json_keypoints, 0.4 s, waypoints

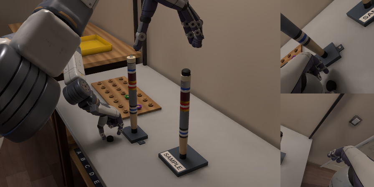R 556 -188 1226, 0 0 -100, 100 0 0, 96, tips 15 -12 123, 21 106 124, 4 106 125, -13 107 122, -28 104 102. L 455 191 772, 0 0 -100, -95 -31 0, 27, tips 15 -18 125, 15 -76 126, 7 -43 74, -10 -40 66, -21 -39 59. Base. Camera 386 -806 1424, 16 88 -44, 98 -19 -3
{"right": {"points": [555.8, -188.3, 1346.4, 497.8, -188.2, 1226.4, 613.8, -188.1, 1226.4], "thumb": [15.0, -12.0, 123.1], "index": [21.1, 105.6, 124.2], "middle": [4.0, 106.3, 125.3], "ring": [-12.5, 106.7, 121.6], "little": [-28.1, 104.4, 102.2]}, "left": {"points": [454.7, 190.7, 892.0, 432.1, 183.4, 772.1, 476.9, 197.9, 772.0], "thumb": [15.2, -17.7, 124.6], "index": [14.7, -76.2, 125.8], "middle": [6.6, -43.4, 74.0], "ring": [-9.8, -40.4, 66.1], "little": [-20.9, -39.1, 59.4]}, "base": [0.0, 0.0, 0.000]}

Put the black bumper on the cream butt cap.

{"right": {"points": [556.1, -188.2, 1346.2, 498.0, -188.1, 1226.3, 614.0, -188.0, 1226.1]}, "left": {"points": [451.2, 200.0, 876.0, 441.5, 196.8, 756.0, 460.5, 203.0, 756.0], "thumb": [15.2, -33.7, 124.6], "index": [16.0, -59.4, 125.8], "middle": [6.6, -43.4, 74.1], "ring": [-9.9, -39.9, 66.0], "little": [-21.4, -39.1, 58.8]}, "base": [0.0, 0.1, 0.000]}
